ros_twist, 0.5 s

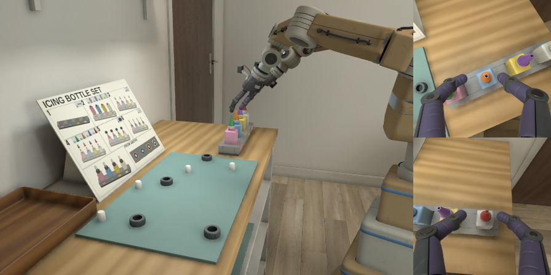R 666 -50 156, 64 26 -73, 39 -92 1, 48, tips 0 -33 146, 0 32 147. L 614 119 152, 54 2 -84, -1 -100 -3, 48, tips 0 33 146, 0 -32 147. Base. Camera -27 1171 425, 57 -76 -30, -80 -60 0

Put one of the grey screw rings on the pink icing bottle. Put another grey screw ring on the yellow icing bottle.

right_twist: {linear: {x: -0.114, y: 0.033, z: 0.045}, angular: {x: -0.15, y: 0.24, z: 0.47}}
right_gripper: {position: 0.051}
right_thumb: {thumb_x: 0.000, thumb_y: 0.000, thumb_z: 0.000}
right_index: {index_x: 0.000, index_y: 0.000, index_z: 0.000}
left_twist: {linear: {x: -0.062, y: 0.096, z: 0.052}, angular: {x: -0.05, y: 0.35, z: 0.03}}
left_gripper: {position: 0.051}
left_thumb: {thumb_x: 0.000, thumb_y: 0.000, thumb_z: 0.000}
left_index: {index_x: 0.000, index_y: 0.000, index_z: 0.000}
cmd_vel: {linear: {x: 0.000, y: 0.000}, angular: {z: 0.000}}
